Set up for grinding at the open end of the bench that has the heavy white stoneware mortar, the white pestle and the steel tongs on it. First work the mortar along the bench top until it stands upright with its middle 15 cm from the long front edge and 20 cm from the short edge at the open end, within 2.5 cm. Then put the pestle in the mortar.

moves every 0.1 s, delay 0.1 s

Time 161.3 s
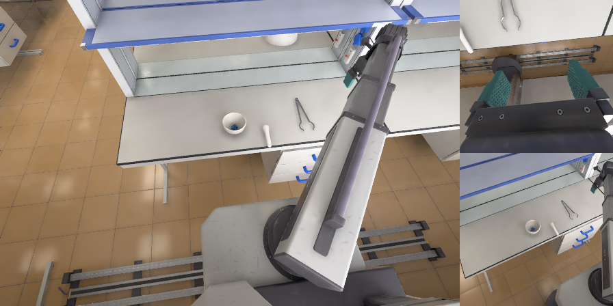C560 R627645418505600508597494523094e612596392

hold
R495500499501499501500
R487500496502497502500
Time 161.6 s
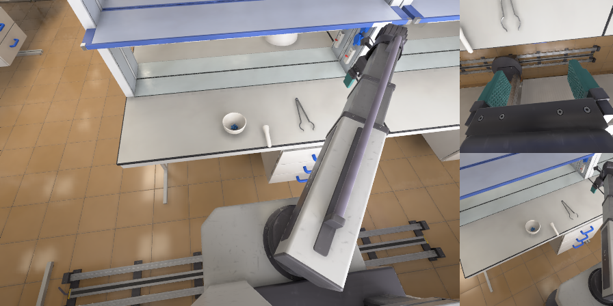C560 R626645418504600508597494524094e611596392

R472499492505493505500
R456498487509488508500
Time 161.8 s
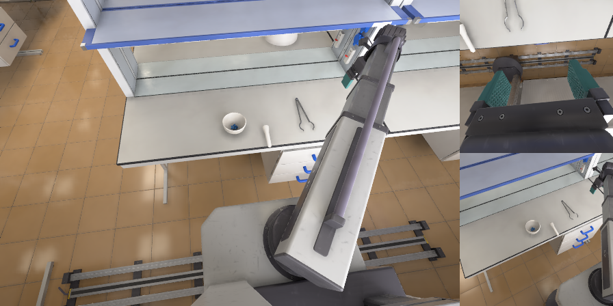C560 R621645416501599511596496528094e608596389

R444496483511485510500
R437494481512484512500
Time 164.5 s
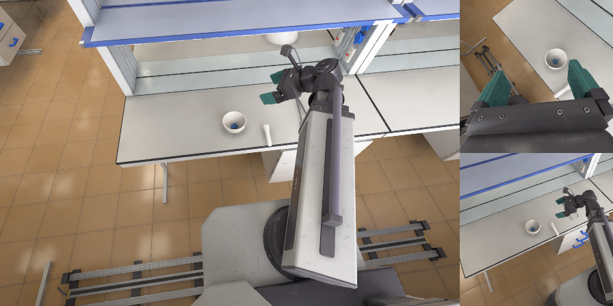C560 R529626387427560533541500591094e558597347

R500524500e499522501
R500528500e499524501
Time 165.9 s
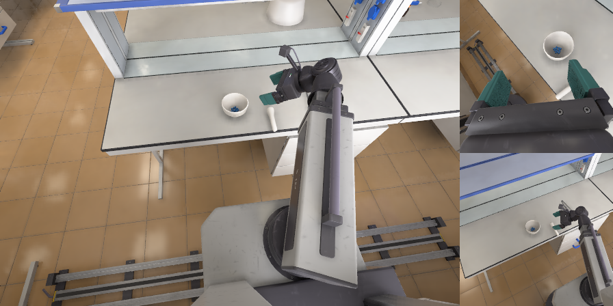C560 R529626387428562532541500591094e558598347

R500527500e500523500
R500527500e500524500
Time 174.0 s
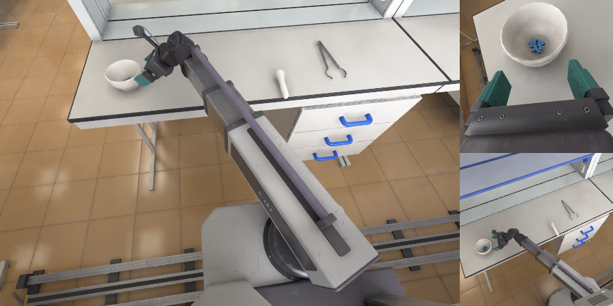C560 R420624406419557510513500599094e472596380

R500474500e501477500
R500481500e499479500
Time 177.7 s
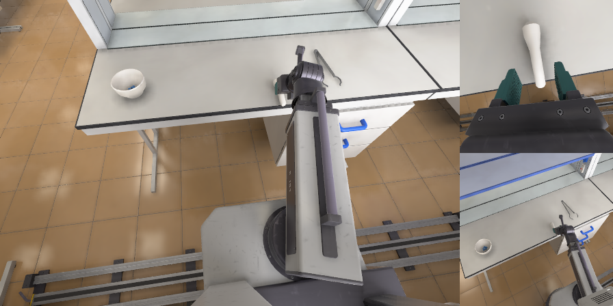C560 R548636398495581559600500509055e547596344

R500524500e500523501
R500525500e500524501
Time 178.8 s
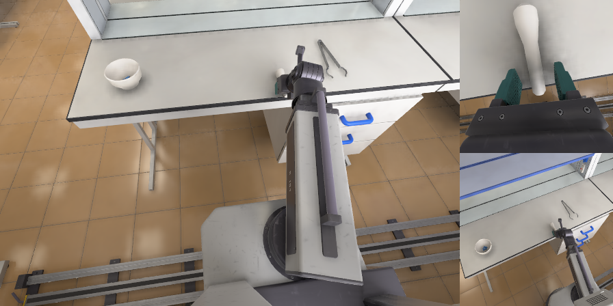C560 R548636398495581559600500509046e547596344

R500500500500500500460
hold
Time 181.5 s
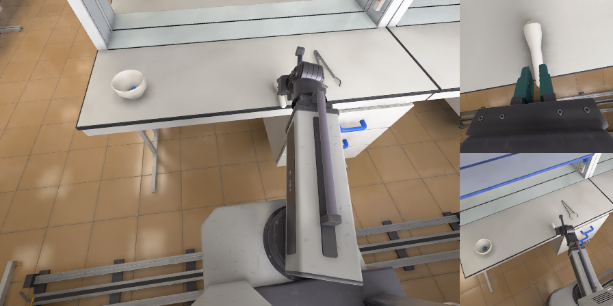C560 R548636397495582557600500509022e547596344

hold
hold
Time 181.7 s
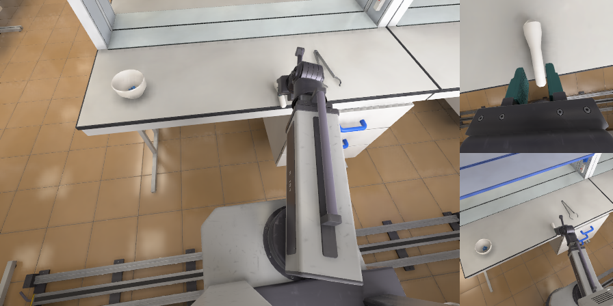C560 R548637397495583556600500509040e547596344

hold
hold
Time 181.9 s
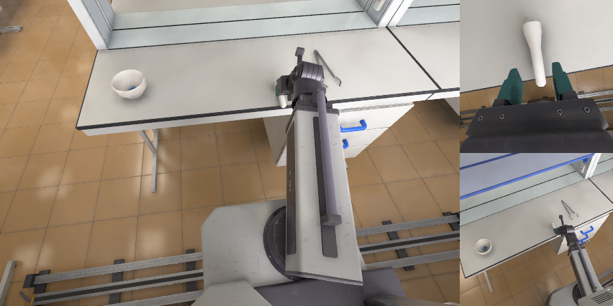C560 R548637397495583556600500509055e547596344

hold
R500505500e500505500
R500514500e500514500
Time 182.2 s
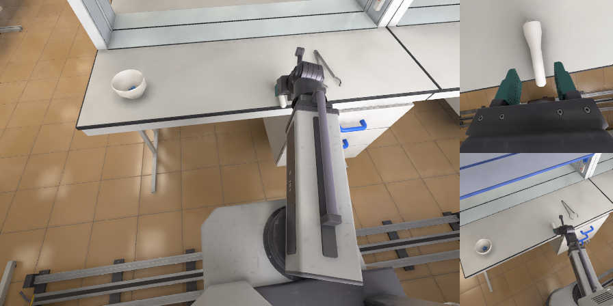C560 R548637397495583556600500509055e547597344

R500522500e500521501
R500525500e500524501
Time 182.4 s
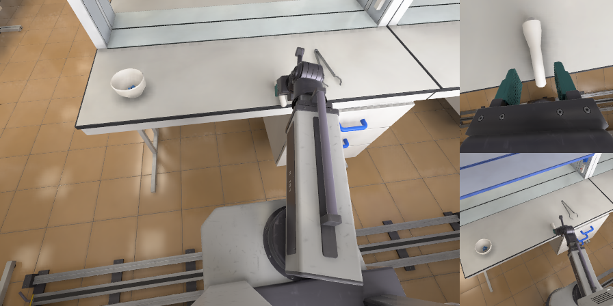C560 R548637397495583556600500509055e547598344

R500523500e500523500
R500516500e500516500
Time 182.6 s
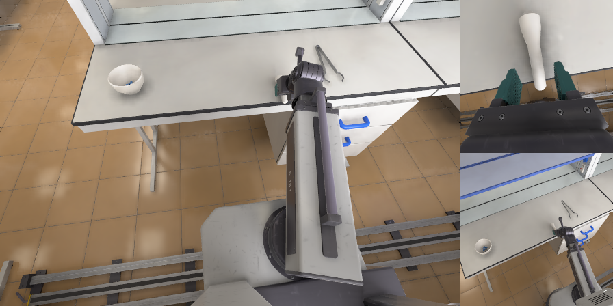C560 R548637397495583556600500509055e547597344

R500507500
hold
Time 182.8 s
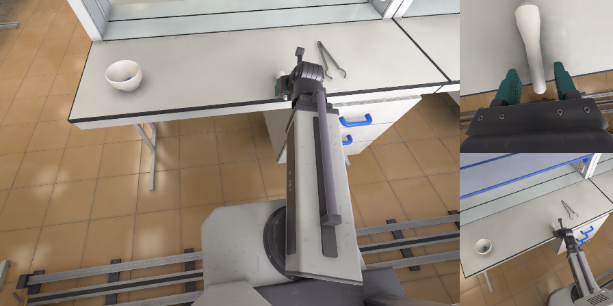C561 R548637397495583556600500509055e547596344

hold
hold
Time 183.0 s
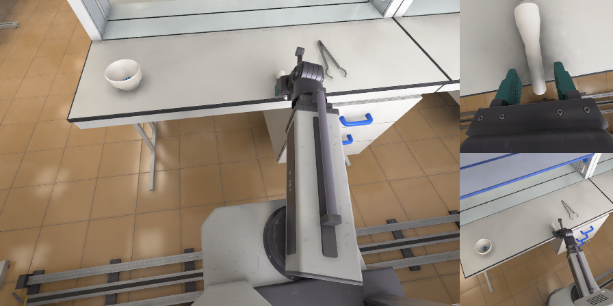C560 R548637397495583556600500509055e547596344

R500501500500500500460
R500501500500500500460
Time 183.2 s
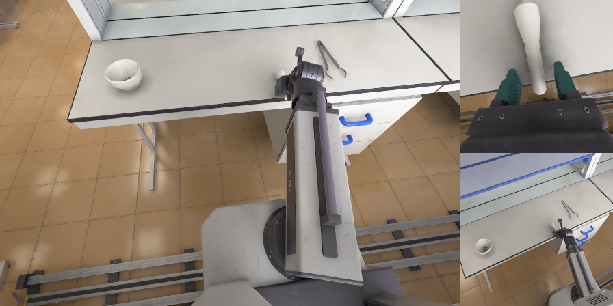C560 R548637397495583556600500509055e547596344

R500500500500500500460
R500500500500500500460
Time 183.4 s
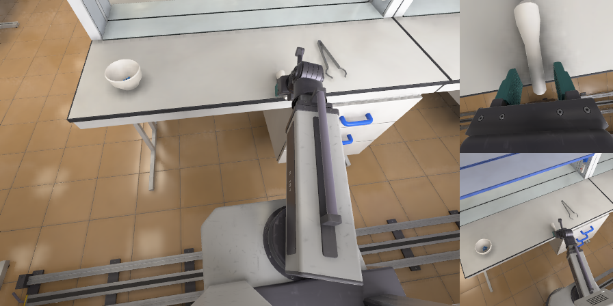C560 R548637397495583556600500509044e547596344

R500500500500500500460
R500500500500500500465
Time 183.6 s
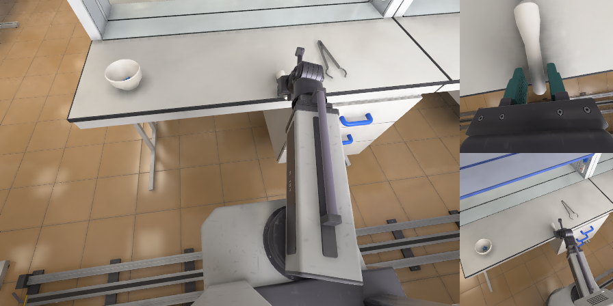C560 R548637397495583556600500509026e547596344

hold
hold
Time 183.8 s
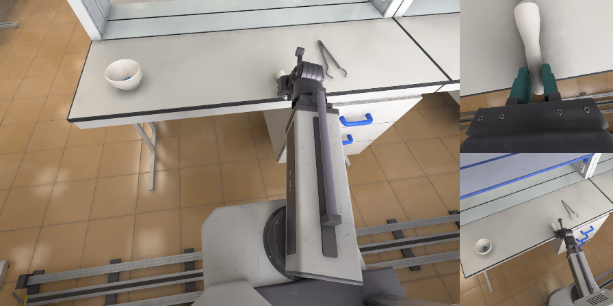C560 R548637397495583556600500509021e547596344

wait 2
R500499500
R500494500e500494500
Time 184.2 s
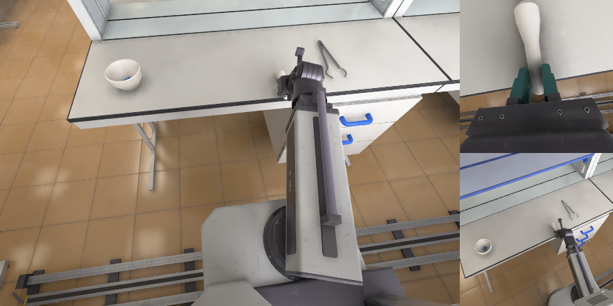C560 R548637397495583556600500509021e547596344

R500487500e500487500
R500478500e500481499
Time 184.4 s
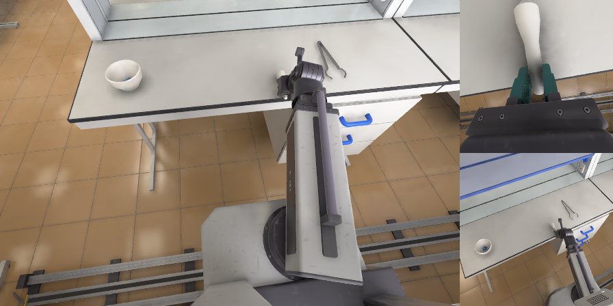C561 R548637397495583556600500509021e547596344

R500472500e500477497
R500468500e500476496
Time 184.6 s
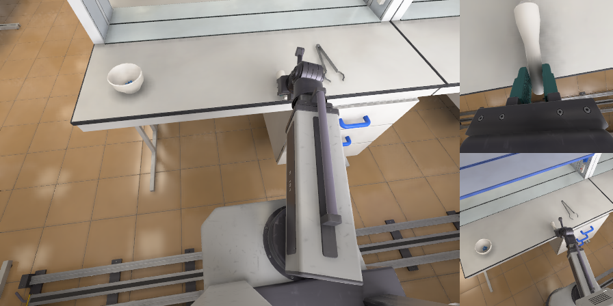C560 R548636397495582557600500509021e547596344

R500470500e500476498
R500472500e500477499
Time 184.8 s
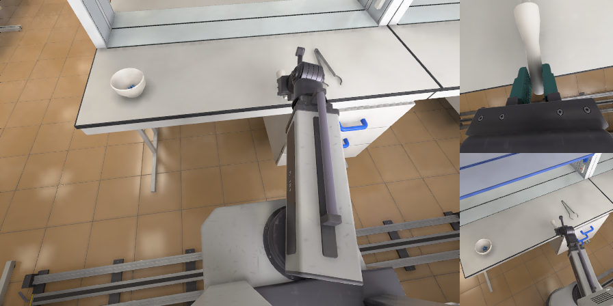C560 R548636397495582558600500509021e547596344

R500472500e500477500
R500472500e500477499
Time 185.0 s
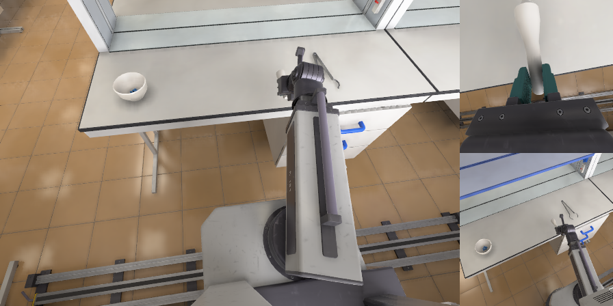C560 R548636397495582557600500509021e547596344

R500474500e500477500
R500479500e500478503
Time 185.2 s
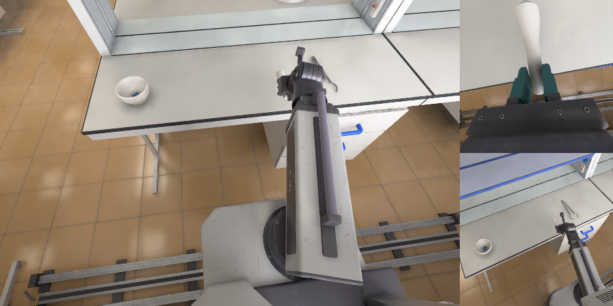C560 R548636397495582557600500509021e547596344

R500487500e500486502
R500496500
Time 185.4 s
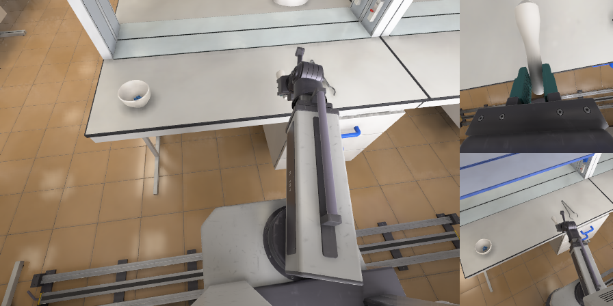C560 R548637397495583556600500509021e547596344

hold
hold
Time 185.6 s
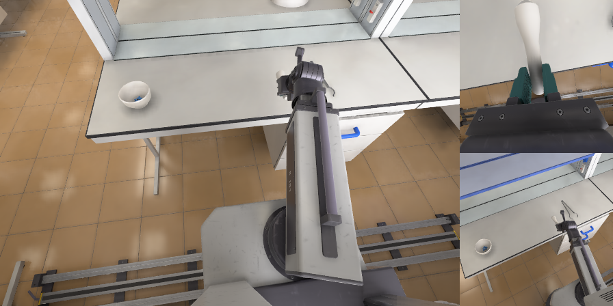C560 R548637397495583556600500509021e547596344

hold
R493499503502498500500
R483496506504496500500
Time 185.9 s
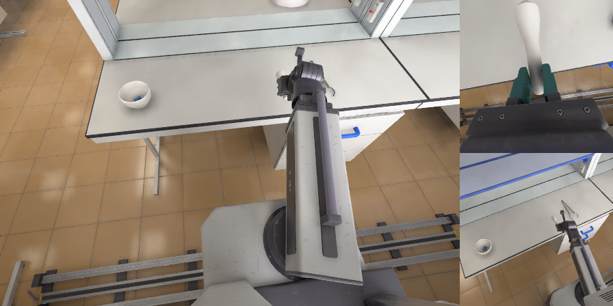C560 R548637397495583556600500509021e547596345

R466492512508493500500
R453488515511489501500
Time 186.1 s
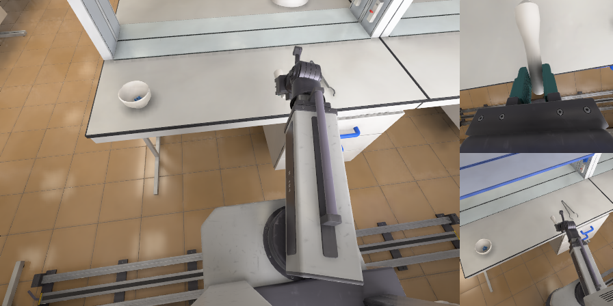C560 R543636398493581559599500512021e543596345

R442486515513487503500
R437485512513486504500
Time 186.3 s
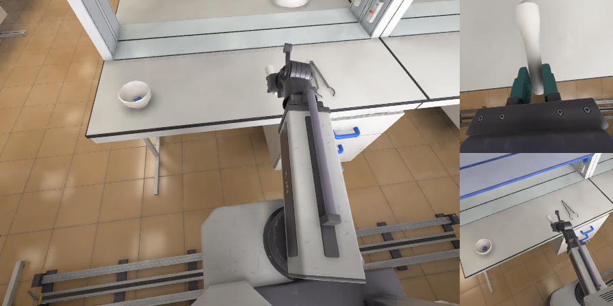C560 R533633402488576564598499520021e537596345

R434486508512485504500
R433488505510485504500
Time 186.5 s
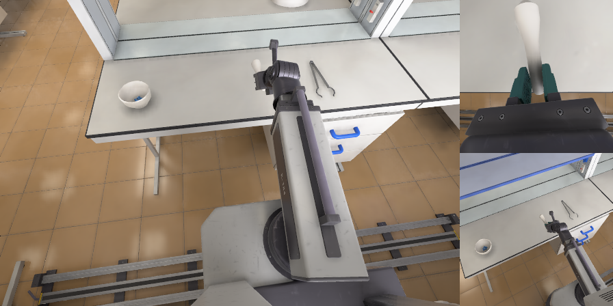C560 R520630404480570569596499530021e530596345

R433493502505485503500
R432497500501485502500
